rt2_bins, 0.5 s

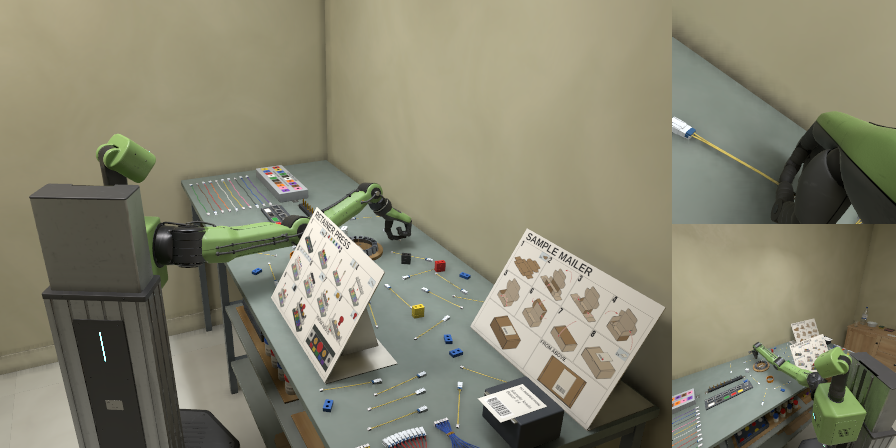R 487 -764 16, -5 -6 -100, 37 -93 4, 0, tips 18 39 106, 19 51 108, 7 43 71, -10 40 63. Base. Camera -1393 -702 913, 91 8 -41, 8 -100 -1

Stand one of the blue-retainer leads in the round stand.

0 128 128 186 122 115 135 255 128 128 128 128 128 128 128 128 128 128 128 128 128 128 128
